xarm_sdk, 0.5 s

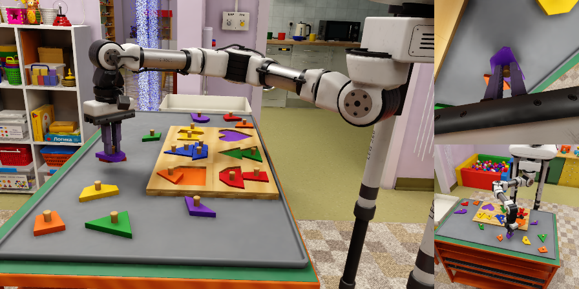R 828 -52 69, 0 0 -100, 65 76 0, 13. Base. Camera 590 780 388, -2 -94 -34, -100 1 4
arm.set_servo_cartesian([828.0, -51.9, 69.3, 180.0, 0.3, 139.3])
arm.set_gripper_position(99)
base.move(0.0, 0.0, 0.0)

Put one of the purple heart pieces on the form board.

arm.set_servo_cartesian([770.8, -109.6, 80.0, 179.9, 0.1, 97.4])
arm.set_gripper_position(0)
base.move(0.1, -0.2, 0.0)
